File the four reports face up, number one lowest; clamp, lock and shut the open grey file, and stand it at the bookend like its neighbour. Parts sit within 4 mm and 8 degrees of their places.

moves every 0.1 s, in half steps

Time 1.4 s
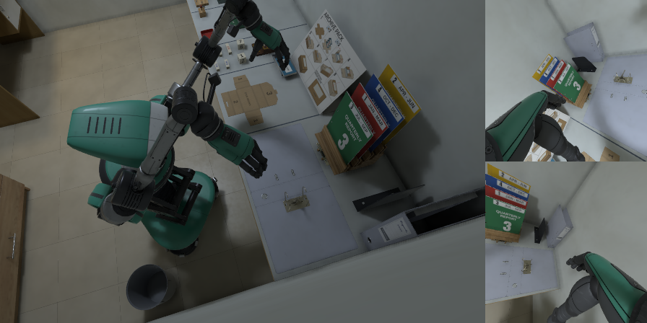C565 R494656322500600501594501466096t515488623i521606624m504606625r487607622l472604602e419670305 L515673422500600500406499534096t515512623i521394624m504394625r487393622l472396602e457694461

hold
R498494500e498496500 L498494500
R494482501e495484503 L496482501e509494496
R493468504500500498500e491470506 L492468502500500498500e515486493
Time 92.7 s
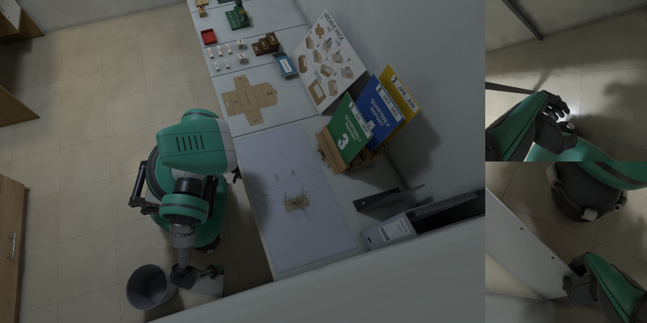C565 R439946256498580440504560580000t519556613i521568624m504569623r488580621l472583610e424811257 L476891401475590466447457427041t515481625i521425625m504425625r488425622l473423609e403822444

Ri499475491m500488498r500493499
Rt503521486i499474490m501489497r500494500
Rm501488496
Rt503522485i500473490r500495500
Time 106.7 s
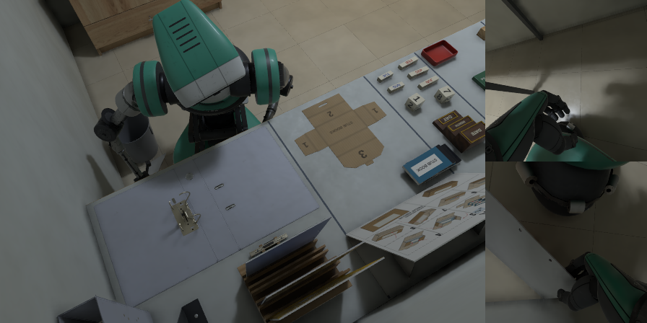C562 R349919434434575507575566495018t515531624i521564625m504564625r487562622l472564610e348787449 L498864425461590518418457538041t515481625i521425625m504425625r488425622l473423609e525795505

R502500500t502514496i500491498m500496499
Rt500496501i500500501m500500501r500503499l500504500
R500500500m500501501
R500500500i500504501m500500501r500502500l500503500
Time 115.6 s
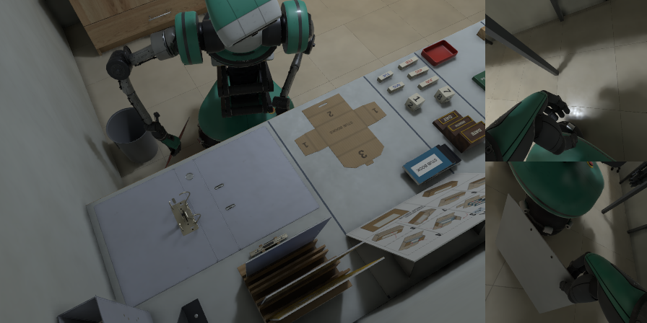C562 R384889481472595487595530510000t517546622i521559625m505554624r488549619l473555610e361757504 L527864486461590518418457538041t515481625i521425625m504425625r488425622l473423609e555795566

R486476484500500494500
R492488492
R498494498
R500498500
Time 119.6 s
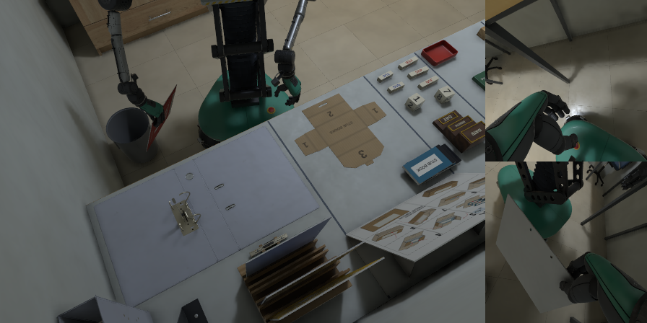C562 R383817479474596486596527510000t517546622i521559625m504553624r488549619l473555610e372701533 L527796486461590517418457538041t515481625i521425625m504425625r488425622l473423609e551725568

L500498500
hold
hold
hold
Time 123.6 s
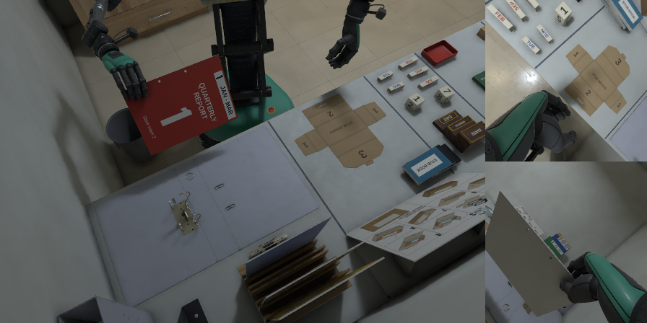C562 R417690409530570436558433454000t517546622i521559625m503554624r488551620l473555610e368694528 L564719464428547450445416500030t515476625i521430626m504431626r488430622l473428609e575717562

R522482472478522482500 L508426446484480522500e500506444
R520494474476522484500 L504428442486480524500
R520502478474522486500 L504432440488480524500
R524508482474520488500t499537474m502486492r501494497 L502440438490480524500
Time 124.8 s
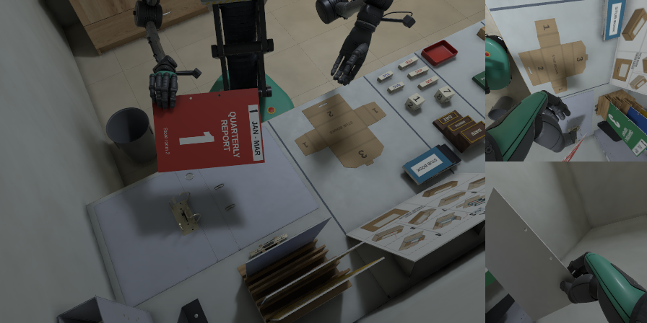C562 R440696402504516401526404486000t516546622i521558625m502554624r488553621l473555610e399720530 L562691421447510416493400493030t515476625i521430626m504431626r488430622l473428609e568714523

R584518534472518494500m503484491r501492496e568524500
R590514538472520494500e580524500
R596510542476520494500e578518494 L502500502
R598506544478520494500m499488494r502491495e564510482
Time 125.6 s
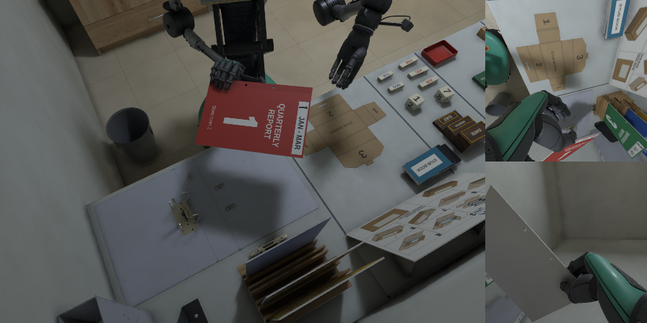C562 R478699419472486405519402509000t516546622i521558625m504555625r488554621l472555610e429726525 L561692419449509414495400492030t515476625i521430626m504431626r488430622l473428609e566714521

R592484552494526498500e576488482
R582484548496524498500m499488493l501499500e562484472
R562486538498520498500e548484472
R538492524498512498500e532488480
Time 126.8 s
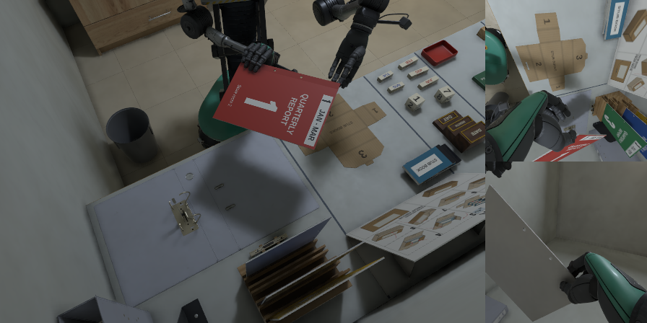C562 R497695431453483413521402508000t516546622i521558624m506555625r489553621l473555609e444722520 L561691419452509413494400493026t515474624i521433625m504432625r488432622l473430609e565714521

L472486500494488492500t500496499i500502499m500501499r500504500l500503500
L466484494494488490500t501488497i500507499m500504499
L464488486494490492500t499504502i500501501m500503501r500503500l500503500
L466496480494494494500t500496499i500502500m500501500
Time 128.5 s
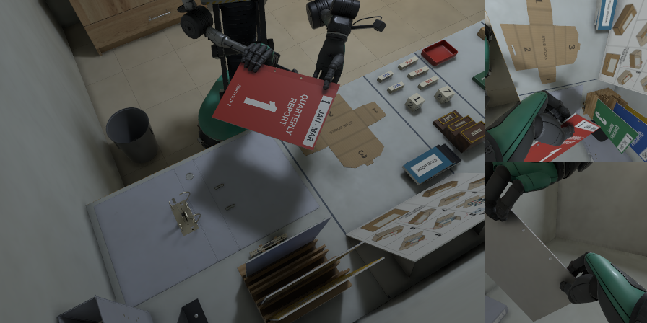C562 R497695431453483413520402508000t516546622i521558624m506555625r489553620l473555609e444722520 L547689409460506408487401500007t515464624i521443626m504442625r488442622l473440609e558714517

Lt500495500i500506500m500505500r500505500l500505500
Rt502536476i498471483m499486492l502500500 Lt500495500i500505500m500505500r500505500l500505500
Lt502481492i500511495m500504497r500506500l500506500
Lt505463479i499520489m501508494
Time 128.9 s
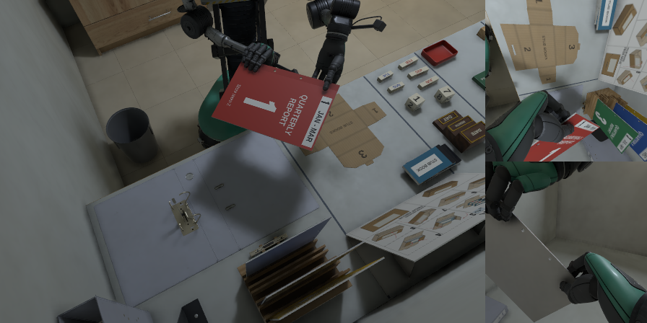C562 R497695431453483413520402508000t517546622i521558624m506555625r489554620l474556609e444722520 L547689409460505408487401500000t515461625i521447626m504447626r488448622l473446609e558714517

Lt508451464i498527483m501512492r501508496
Lt508454466r501509495
Rr500490494l499500500 Lt508455467i498529483m500514493r502510495l500501500
Lr502509496l501503499
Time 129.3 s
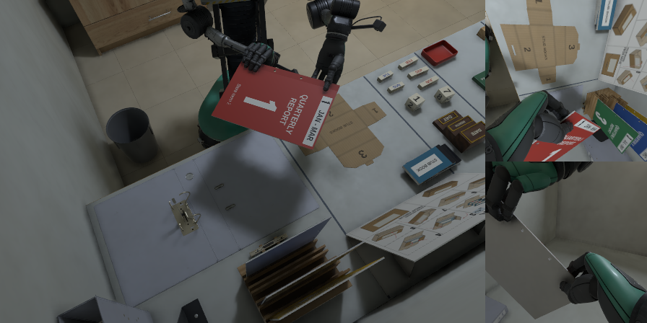C562 R497695431453483413520402508000t517546622i521558624m506555625r489554620l475556609e444722520 L547689409460506409487401500000t516458623i521447625m506447624r487449622l473449609e558714517

Lt507455468
Rl499499499 Lm499513493
R500500500500500500500t500520490i499485493m499493496r501495497l500499500
Rt501500500i500499500m500499500r501500500l501500500e494500492
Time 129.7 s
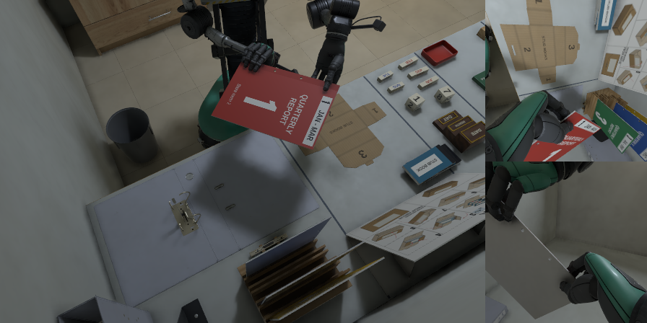C562 R497695431453483413521402508000t516546622i521558624m506556625r487554620l473555609e444722520 L547689409460506409487401500000t516459623i521447625m507448624r488449622l473450609e558714517

Rt500499500i500501500m500501500r500501500l500501500
Rt500499500i500501500m501501500r500501500l500502500
Rt499499500i500502500m501502500r500502500l500503500
Rt499498500i500502500m501503500r500503500l500504500
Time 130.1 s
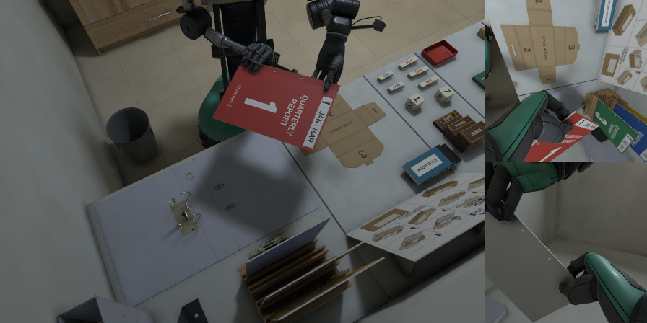C562 R497695431453483413520402508001t517543623i521560625m507558625r488556620l474557609e444722519 L547689409460506408487401500000t516459623i521447625m507448624r488449622l473451609e558715517

Rt499486501i500510500m500509500r500507500l499511500
Rt498480501i500513500m500511500r500512501l499512500
Rt499484501i500510500m498509500r500511501 L500498500
Ri500503501l500506500
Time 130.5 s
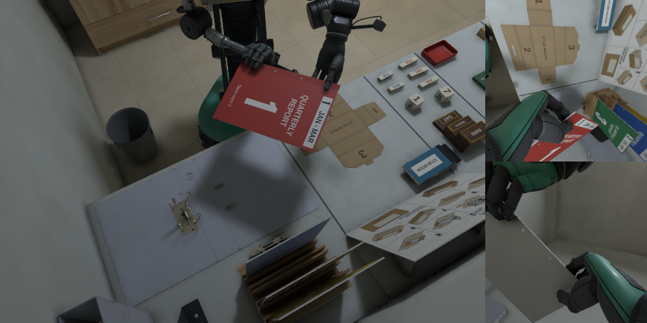C562 R497695431453483413520402508029t515527624i521572625m506568625r488567621l473569609e444722519 L547689409460506408487401500000t516459623i521447625m507448624r488449622l473451609e558714517

Ri500498501m498501500r500503500 Lr501509495l501501499
Ri500497500
Rm499500500r500501500
Re494496492
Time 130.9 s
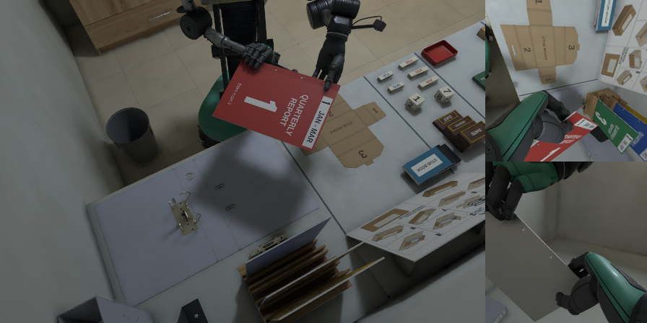C562 R497695431453483413520402508031t515524624i521570625m504570625r488570621l473572609e444722519 L548689409460506408487401500000t516459623i521447625m507448624r487450621l474451608e559714517

R500502500
Re490496488
R502502508e488498486
R504500520e486498488 Lm498513493r502510495l500499500
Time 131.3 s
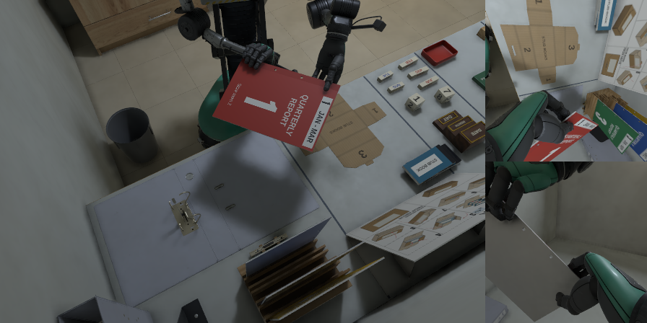C562 R497695431453483413520402508030t515524624i521570625m504570625r488570621l473572609e442721516 L548689409460506408487401499000t516459623i521447625m507448624r487450621l474451608e558714517

R510500536e486500492
R514500550e484500492
R514502560e486502500 Lm502510495l499500500
R514502564498500502500e492506514
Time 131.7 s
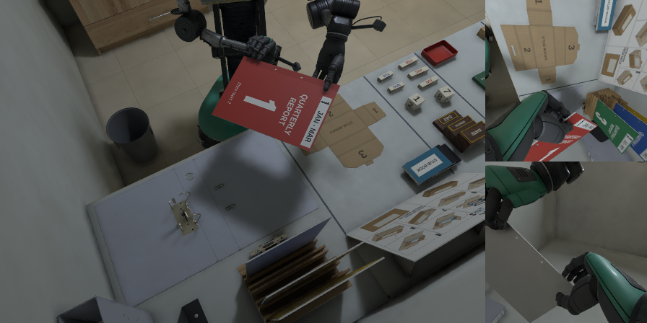C562 R500696441454483413521402508031t515524624i521570625m504570625r488570621l473572609e439721515 L547689409460506409486401500000t516459623i521447625m502448624r486450621l474450608e558714517

R492508552492506510500e478508514
R456516528482514526500
R428520508476522538500 Lr503511495
R418522500474524544500
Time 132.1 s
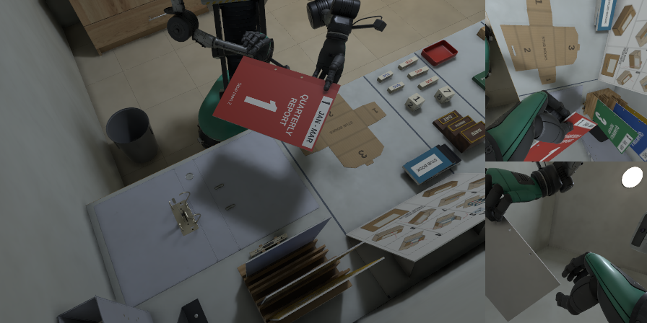C562 R493698449451466420538409516031t515524624i521570625m504570625r488570621l473572609e429723516 L548689409460506408487401500000t516459623i521447625m504448624r486450621l473451608e558714517

R420518498472522544500
R428516500472520546500 Lr504512494
R434512500474520546500
R438510500474518546500
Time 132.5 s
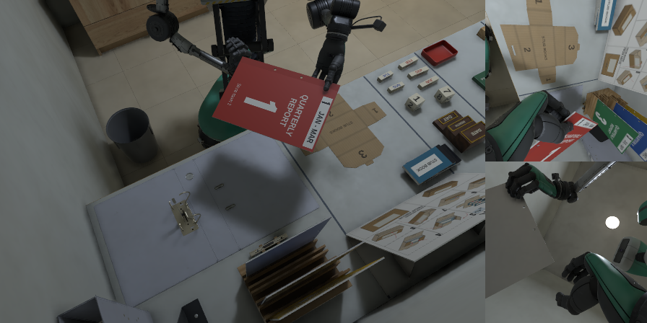C562 R477700449457435437569431524031t515524624i521570625m504570625r488570621l473572609e411720515 L548689409460506408487401500000t516459623i521447625m504448624r489450622l473451608e558714517

R442510498476518546500 Lt506455468i497529483r500509495
R446510496478518548500
R452506494480516548500
R456504490480516550500 Lr502511494
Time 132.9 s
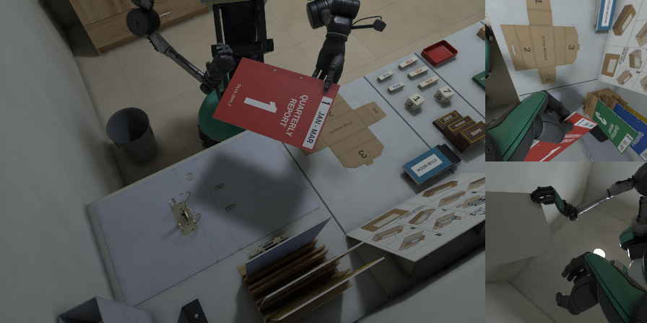C562 R466702449478414454590464523031t515524624i521570625m504570625r488570621l473572609e395713514 L547689409460506408487401500000t516459623i521447625m504448624r487450622l473451608e558714517

R460506488482518550500e434454494 L508500508
R464506486484518550500 L520504518498496502500
R470506484486520550500 L538508534498492502500e492520530
R474506480486520550500 L556510548498488504500e486526540
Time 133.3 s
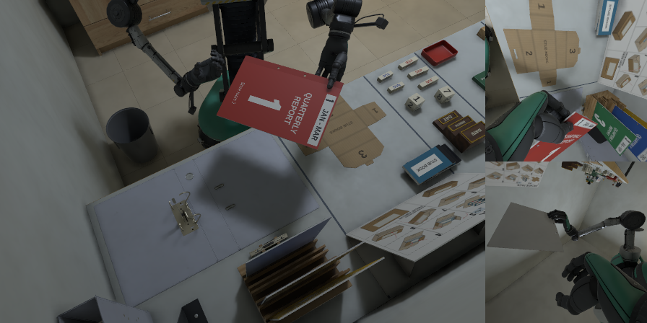C562 R459703446507406466599503512031t515524624i521570625m504570625r488570621l473572609e381703514 L552690413463505407487401500000t516459623i521447625m504448624r487450621l473451608e558716520

R476508478488522550500 L566514556496488504500t505455469r503512494e494526550
R478510476490524550500 L568516558496488504500
R482514474492524550500 L568516558496486504500
R484518472494524548500 L568514556496486504500r504513493
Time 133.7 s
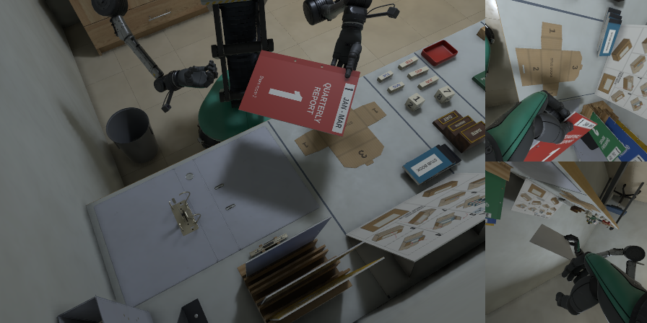C562 R456706441536412469592540494031t515524624i521570625m504570625r488570621l473572609e372694517 L567693425472502404488401501000t516459623i521447625m504448624r486451621l473451608e558721532

R486522472494524548500 L568514556498486504500
R488526472496524550500 L568514558498486504500
R492532474496524550500 L568514558496486504500
R494536480496524550500 L568516556496486504500e500506552
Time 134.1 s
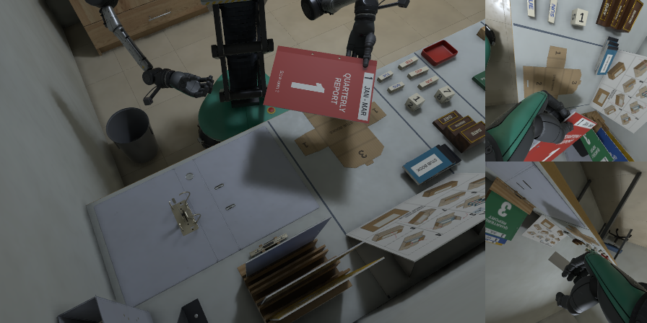C562 R454712435560429464569569478031t515524624i521570625m504570625r488570621l473572609e367687519 L582696437481500402490401502000t516459624i521447625m504448624r487451621l473451608e558724542

R496542484498524550500 L568516556496486504500e510502556
R496546488498524550500 L568514558496488504500e506502552
R500548494496524550500 L568516558496488504500
R502548498492524552500 L568514556496486504500
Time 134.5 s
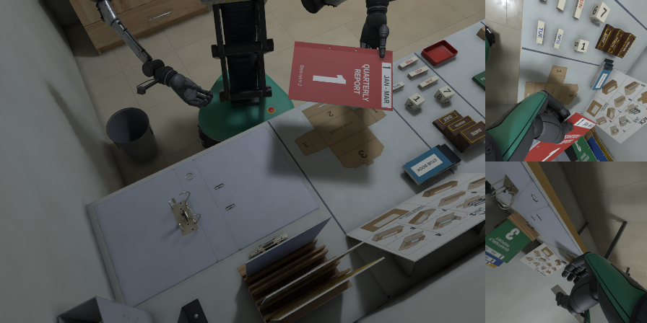C562 R454723432575453454534588467031t515524624i521570625m504570625r488570621l473572609e364684522 L597700450490497400492400504000t516459624i521447625m504448624r487451621l473451608e559725553

R506544504490524550500 L566514556496486504500
R506534508484524546500 L566516556496486504500
R502520510478528542500e542586580 L568516556496486504500
R496504508472532536500e556586586 L568514558496486504500
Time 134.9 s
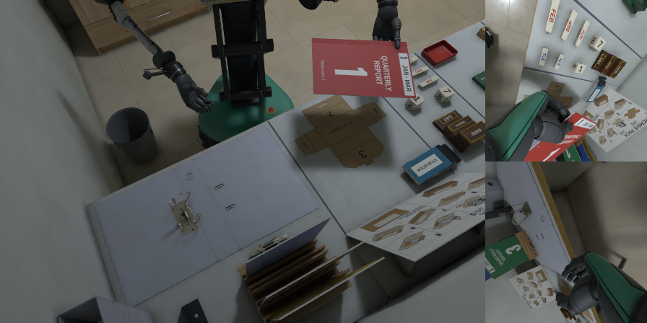C562 R455731434579475445496589454031t515524624i521570625m504570625r488570621l473572609e369697535 L611703462501495400493400505000t516459624i521447625m504448624r487451621l473451608e557725559

R492490506472532528500e558574578 L560512552496488504500
R494488506476526520500e552556560 L546512538498490504500
R498490504484516512500e536534538 L528506522
R500494502492508504500e520516518 L512500508
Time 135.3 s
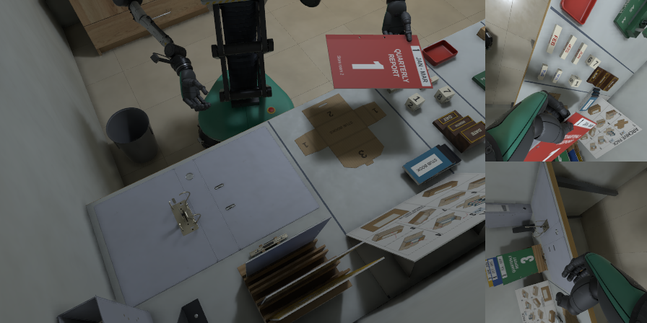C562 R454729435573477435473577442031t515524624i521570625m504570625r488570621l473572609e379709547 L622705470507494400495400506000t516459624i521447625m504448624r487451621l473451608e557725562

hold
R500500500500500498500
L500498500498498502500
Lt504455469i497530482
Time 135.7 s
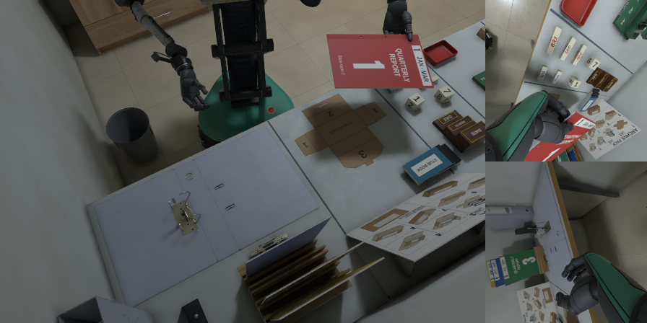C562 R454729434572477435472576442031t515524624i521570625m504570625r488570621l473572609e380709548 L622705471508493401495400506000t516459624i521447625m504448624r487451621l473451608e557725562

hold
hold
L498498500
L498498498
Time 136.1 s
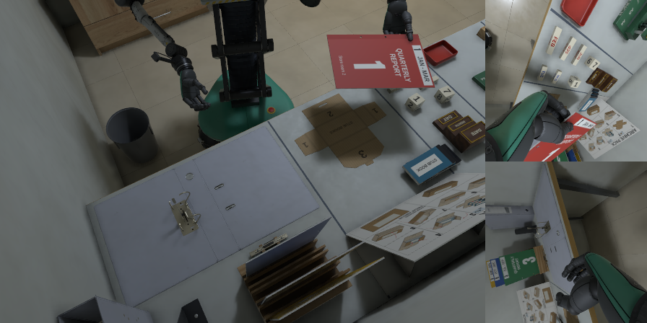C562 R454729434572477435472576442031t515524624i521570625m504570625r488570621l473572609e380709548 L622705471508493401495400506000t516459624i521447625m504448624r487451621l473451608e556725562

L498498498m501509496r504513492
hold
Lr505514492
Lr505512493
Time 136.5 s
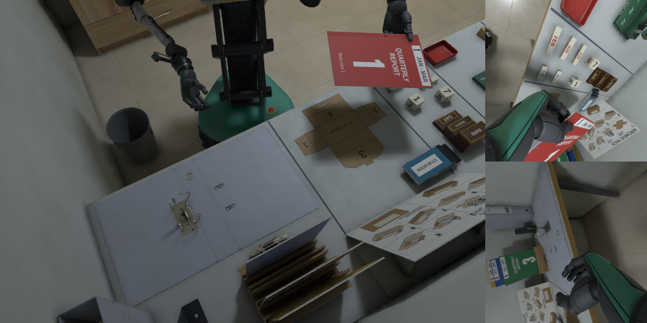C562 R454729434572477435472577442031t515524624i521570625m504570625r488570621l473572609e380709548 L622705470508493401495400506000t516459624i521447625m504449624r485453620l473451608e556725562

hold
Lr504514492 B502500495
Lt503455469r499507496 B505500487
Lr498505496 B509500478
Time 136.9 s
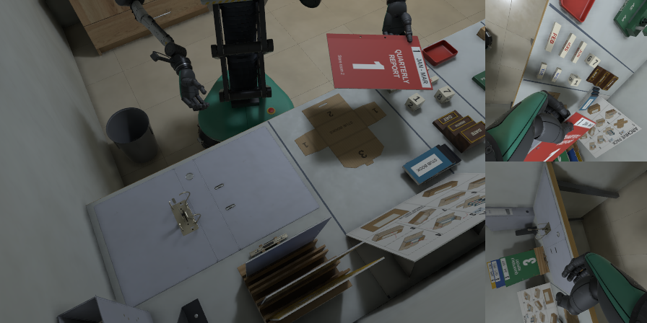C562 R452729434571477433471576442031t515524624i521570625m504570625r488570621l473572609e380709548 L621705467507493400495400507000t516459624i521447625m504449625r489452621l473451608e557725560

R500502498 Lr500508495 B513501469
Lr502511493 B517501461
B520501452
B522500445
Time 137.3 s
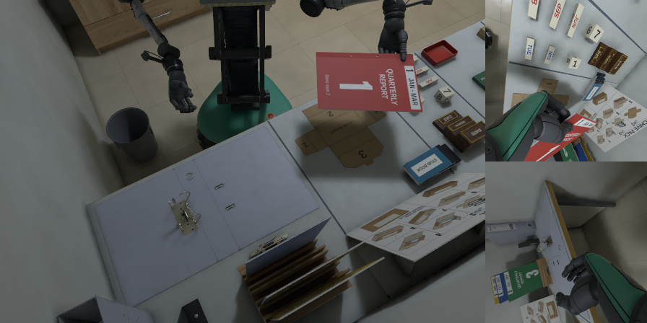C562 R442729432564477427466576445031t515524624i521570625m504570625r488570621l473572609e380709553 L613705449497493400496400507000t515459624i521447625m504448625r488449621l473450608e557725545

Lr502510494 B525500438
B527500433
B529500427
Lm501510494r500508495 B531500423
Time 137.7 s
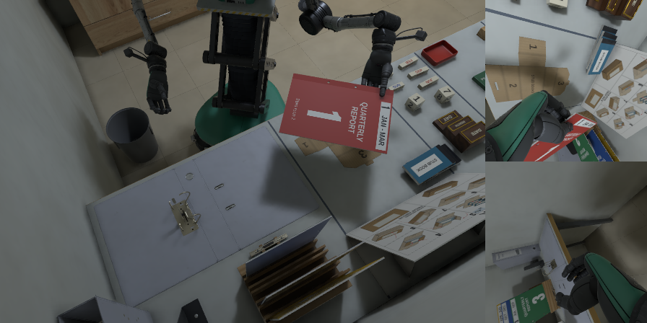C562 R416729431547477415455576454031t515524624i521570625m504570625r488570621l473572609e382709562 L587705411476493403497400508000t515459624i521448625m504448625r489449620l473450608e554725519

B533500420
B534500418
B534499417
B533499417
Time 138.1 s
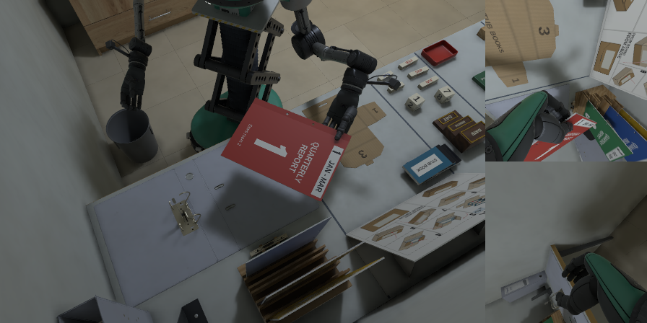C562 R388729436525477406445576466031t515524624i521570625m504570625r488570621l473572609e387709572 L549705375453493412499400508000t515459623i521447625m505447624r488449620l473450608e544725488

B533499419
B532500421
B531500424
B529500428
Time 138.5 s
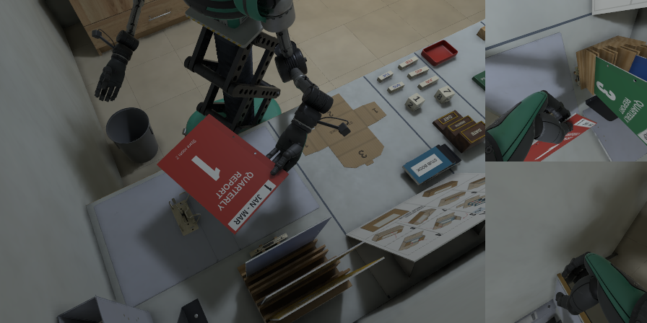C562 R363729448502477403439577480031t515524624i521570625m504570625r488570621l473572609e394709580 L505705351434493425501400508000t515459623i521448625m505447624r488449620l473450608e526725462

B527500433
B525501439
B522501446
B519500453
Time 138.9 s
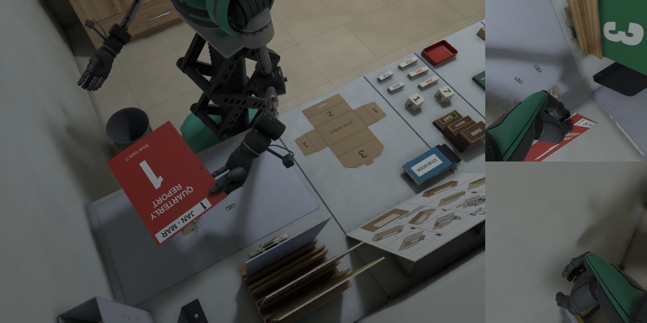C562 R346729461484477404436577492031t515524624i521570625m504570625r488570621l473572609e400709585 L467705339421493439502400508000t515459623i521447625m505447624r488449620l473450608e509725445

Lt505456470l501501500 B515500461
B512501470
B508501480
B505500489
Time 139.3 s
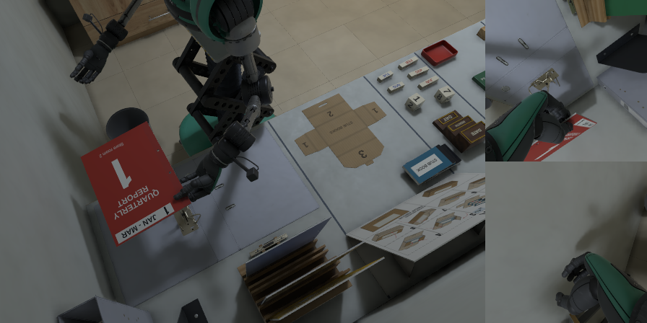C562 R338729469475477406436577498031t515524624i521570625m504570625r488570621l473572609e404709587 L448705337416493447503400508000t515459623i521447625m505447624r488449620l474450608e499725437

hold
hold
hold
hold
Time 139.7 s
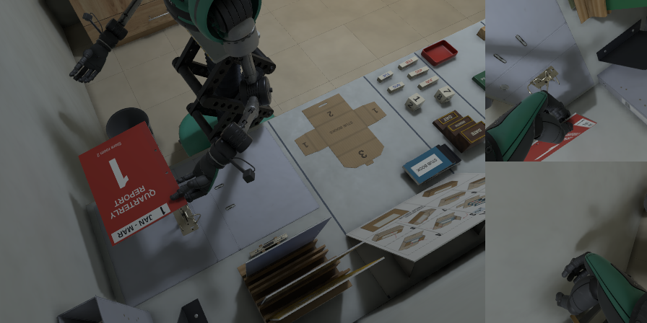C562 R338729470475477406436576498031t515524624i521570625m504570625r488570621l473572609e404709587 L447705337415493447503400508000t515459623i521448625m505447624r488449620l474450608e498725437

hold
L498504480
L498508456498502502500
L496514430498502504500m500510496r501508496l500502499
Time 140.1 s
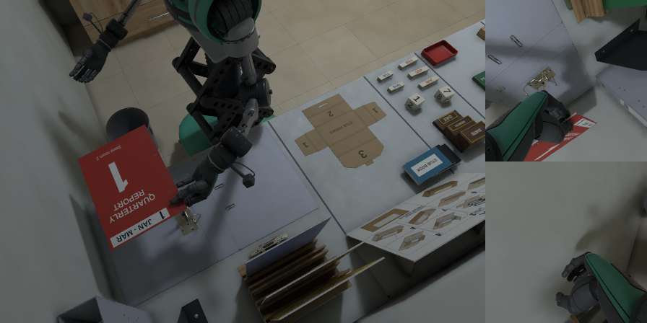C562 R338729470475477406436577498031t515524624i521570625m504570625r488570621l473572609e404709587 L446706332415493448503400508000t515459623i521448625m505447624r488449620l474451608e498724433

L494520412498502506500
L494530408500502506500
L494542418500502506500
L496562444
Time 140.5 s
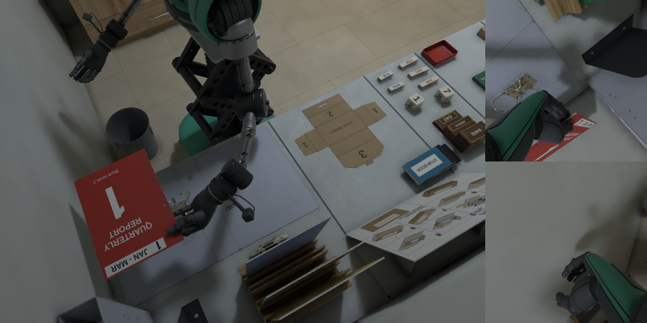C562 R338729470475477406436577498031t515524624i521570625m504570625r488570621l473572609e404709587 L445712314414489450507401509000t515459624i521447625m504448625r487449620l473451608e494721420

L498578470
L504580490
L510572500
L514556506
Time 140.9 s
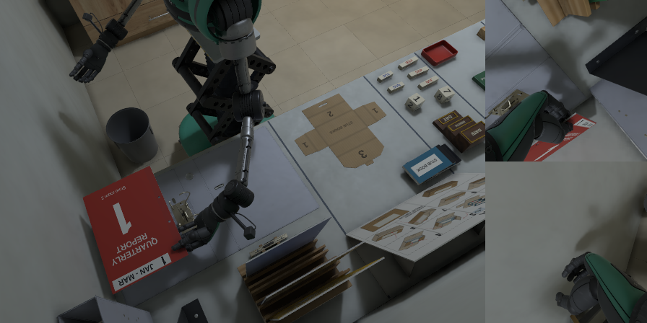C562 R338729470475477406436577498031t515524624i521570625m504570625r488570621l473572609e404709587 L446729310414488450508401509000t515459624i521448625m504448625r487449620l473451608e492721421

L512538506
L506518504
hold
L500500500
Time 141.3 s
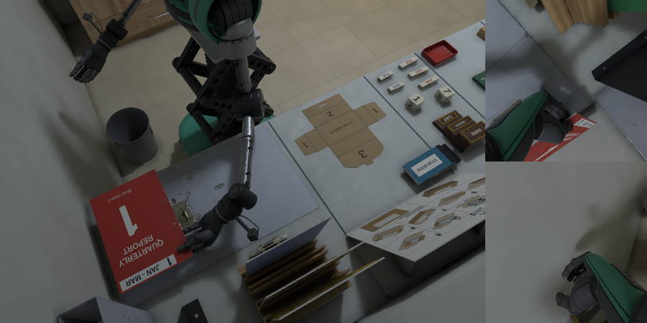C562 R338729470475477406436576498031t515524624i521570625m504570625r488570621l473572609e404709587 L447734311414489450508401509000t515459624i521447625m504448625r487449620l473451608e492722422

hold
hold
L504504502500500500500
L508510504i498530482m501510495r502507497l502502499
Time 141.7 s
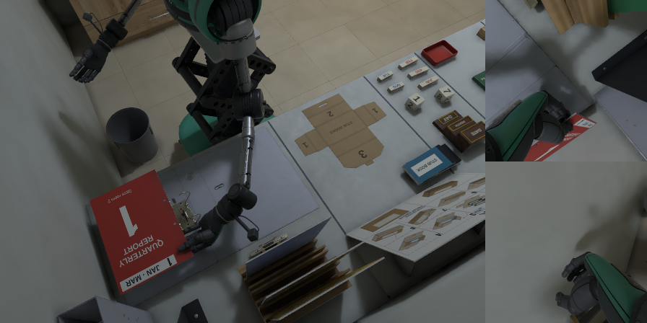C562 R338729470475477406436577498031t515524624i521570625m504570625r488570621l473572609e404709587 L447734310414489450507401509000t515459624i521448625m504448625r487449620l473451608e492722422

L512518504500500498500
L512522504
L510520504r500505497l501501500
L504516504502500500500
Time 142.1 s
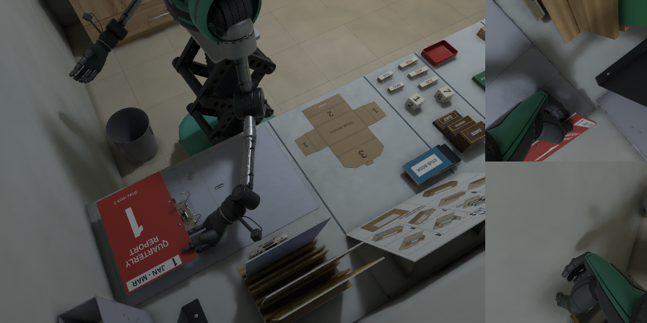C562 R338729470475477406436577498031t515524624i521570625m504570625r488570621l473572609e404709587 L450739311414490450506401510000t515459624i520447625m505448625r489449620l474451608e493722423

L500510504
L496508504502500500500
L496508502502500496500
L498508500504500492500
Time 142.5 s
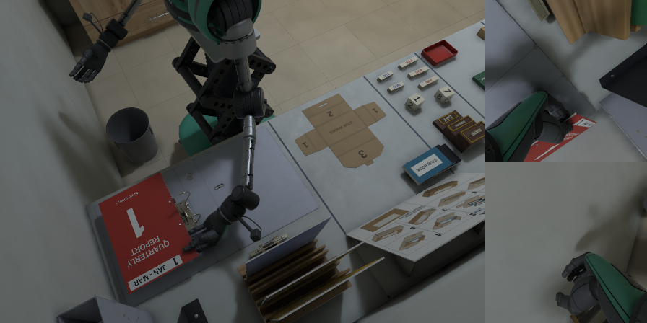C562 R338729470475477406436577498031t515524624i521570625m504570625r488570621l473572609e404709587 L449741312414492450504400508000t515459623i520447625m505447625r488449620l474451608e493722424

L498508498508500486500t506456470m500511494l500502499
L498508498510500482500
L498506498510500484500
L500502498508500490500
